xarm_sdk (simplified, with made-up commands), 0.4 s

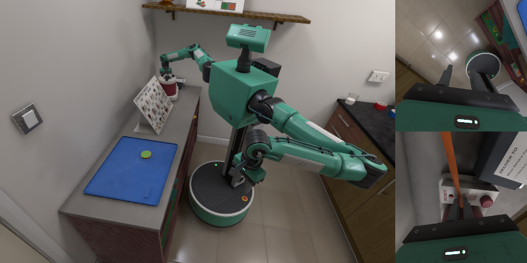R 97 -914 104, 5 19 -98, -98 22 0, 11. L 390 445 315, -1 0 -100, 0 -100 0, 42. Base. Camera 783 695 900, -44 -64 -63, -85 52 7
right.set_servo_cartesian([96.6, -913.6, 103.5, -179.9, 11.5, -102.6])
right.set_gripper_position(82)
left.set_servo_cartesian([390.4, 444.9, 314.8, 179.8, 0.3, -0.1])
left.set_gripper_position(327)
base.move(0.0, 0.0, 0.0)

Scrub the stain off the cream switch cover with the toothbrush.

right.set_servo_cartesian([96.5, -912.7, 89.3, -180.0, 11.0, -103.0])
right.set_gripper_position(2)
left.set_servo_cartesian([390.4, 445.1, 314.7, 179.8, 0.3, -0.1])
base.move(-0.1, 0.0, 0.0)
